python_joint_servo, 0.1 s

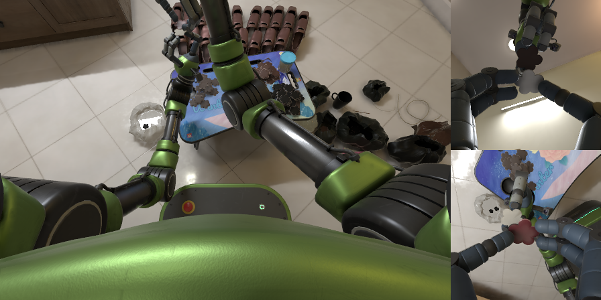R joints -30 56 90 17 -109 165, 599 116 623, 0 0 -100, -56 -83 0, 24, tips 0 -22 129, 12 19 131, -12 19 131. L joints -5 14 77 -29 58 53, 611 133 592, 7 3 100, 66 -75 -2, 22, tips 0 23 129, 12 -16 131, -12 -17 131. Torso joints 20. Camera 89 1 1000, 36 0 -93, 0 -100 0
right.servo_j([-0.527, 0.978, 1.578, 0.299, -1.895, 2.887])
right.gripper.move(0.024)
right.move_thumb(0.000, -0.022, 0.129)
right.move_index(0.012, 0.019, 0.131)
right.move_middle(-0.012, 0.019, 0.131)
left.servo_j([-0.092, 0.241, 1.338, -0.501, 1.018, 0.925])
left.gripper.move(0.022)
left.move_thumb(0.000, 0.023, 0.129)
left.move_index(0.012, -0.016, 0.131)
left.move_middle(-0.012, -0.017, 0.131)
torso.move(0.020)

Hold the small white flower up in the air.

right.servo_j([-0.528, 0.951, 1.586, 0.297, -1.877, 2.882])
right.gripper.move(0.009)
right.move_thumb(0.000, -0.018, 0.127)
right.move_index(0.012, 0.016, 0.130)
right.move_middle(-0.012, 0.016, 0.129)
left.servo_j([-0.091, 0.246, 1.325, -0.526, 1.087, 0.893])
left.gripper.move(0.007)
left.move_thumb(0.000, 0.020, 0.127)
left.move_index(0.012, -0.013, 0.129)
left.move_middle(-0.012, -0.014, 0.129)
